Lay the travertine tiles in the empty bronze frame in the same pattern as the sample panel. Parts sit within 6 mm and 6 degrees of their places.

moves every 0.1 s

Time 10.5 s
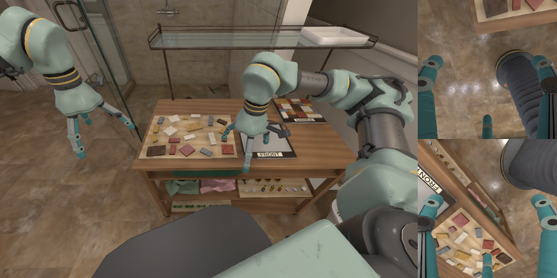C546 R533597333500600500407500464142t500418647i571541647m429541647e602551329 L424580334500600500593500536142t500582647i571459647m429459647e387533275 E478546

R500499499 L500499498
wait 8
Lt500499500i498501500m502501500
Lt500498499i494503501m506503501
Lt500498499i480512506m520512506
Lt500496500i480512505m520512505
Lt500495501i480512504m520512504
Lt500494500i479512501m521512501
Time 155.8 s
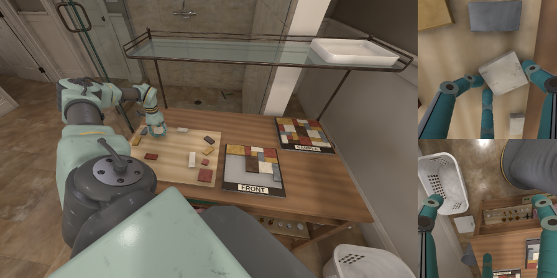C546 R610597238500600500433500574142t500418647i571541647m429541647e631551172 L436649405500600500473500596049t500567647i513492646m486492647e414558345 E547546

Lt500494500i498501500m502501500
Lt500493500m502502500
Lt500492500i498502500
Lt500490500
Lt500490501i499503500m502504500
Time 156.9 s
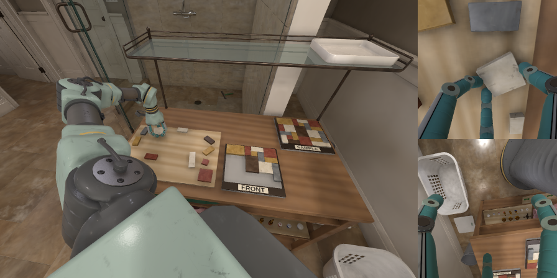C546 R610597238500600500433500574142t500418647i571541647m429541647e631551172 L436648405500600500473500596046t500561646i512491648m488491649e414558345 E547546

L500491499
L501486499
L507480496500501500500
L515477490500502500500
L531480482500504500500
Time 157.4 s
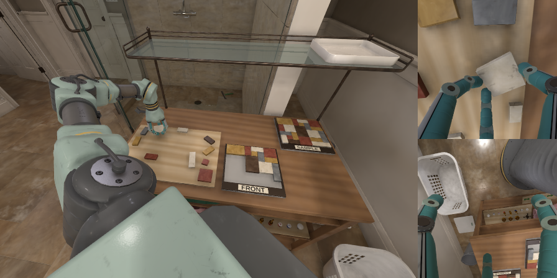C546 R610597238500600500433500574142t500418647i571541647m429541647e631551172 L439642403500600500474500597046t500561646i512490648m488490649e413557344 E547546

L546486473500505500500
L561492465500507500500
L569495461499508500500
L574497459499509499500
L575498458499509499500
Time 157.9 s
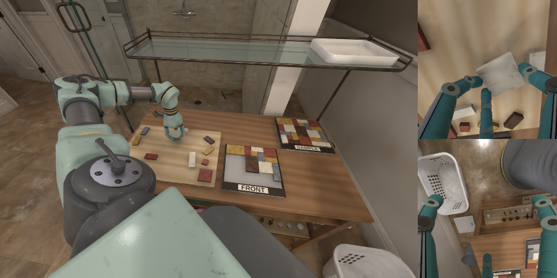C546 R610597238500600500433500574142t500418647i571541647m429541647e631551172 L466640389500600499485501599046t500561646i512490648m488490649e414557345 E547546

L575498458500509499500
L574498457499509500500
L574498458499509500500e542519523
L574498458499509500500e549518524
L574499458500510500500
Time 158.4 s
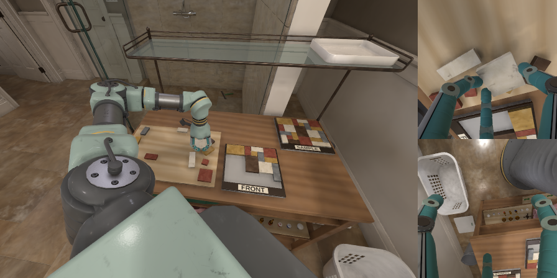C546 R610597238500600500433500574142t500418647i571541647m429541647e631551172 L498640371500600498498502600046t500561646i512490648m488490649e429564354 E547546

L574499458500509500500
L574499458499509500500
L573498459499509499500
L566498462499509499500
L556498468500507499500
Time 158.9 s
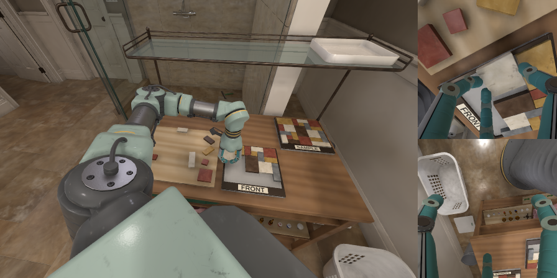C546 R610597238500600500433500574142t500418647i571541647m429541647e631551172 L528640353500600497512503599046t500561646i512490648m488490649e456572361 E547546

L539502477500505500500
L524505485
L511505493
L503503497
L500500500500500499500
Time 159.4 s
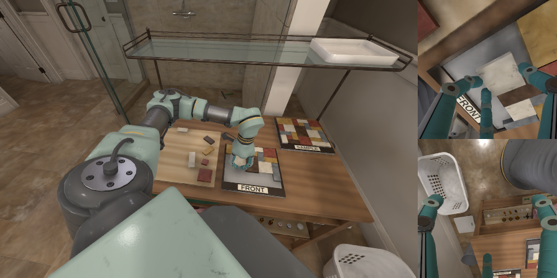C546 R610597238500600500433500574142t500418647i571541647m429541647e631551172 L536642348499600497515503599046t500561646i512490648m488490649e468575361 E547546

L499499500
hold
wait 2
L498499500
hold
hold
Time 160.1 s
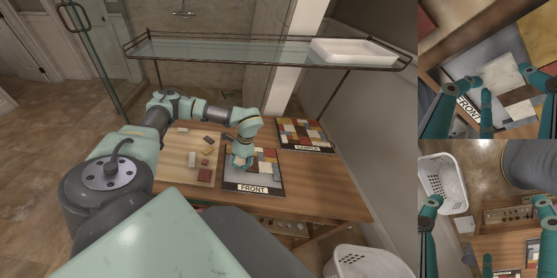C546 R610597238500600500433500574142t500418647i571541647m429541647e631551172 L536642349500600497515503599046t500561646i512490648m488490649e467575361 E547546

hold
hold
L499503499500500501500
L499506499
L499509498
L500508499
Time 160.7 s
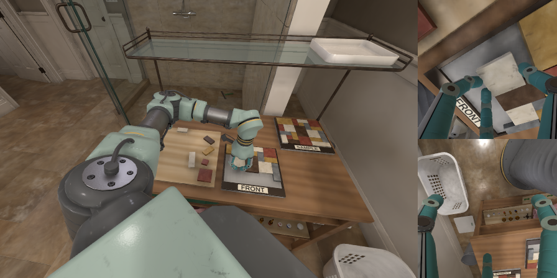C546 R610597238500600500433500574142t500418647i571541647m429541647e631551172 L536645349499600497515503599046t500561646i512490648m488490649e467576361 E547546

L501506499
L502503499
L502502499500500500500
L501503499
L500504499
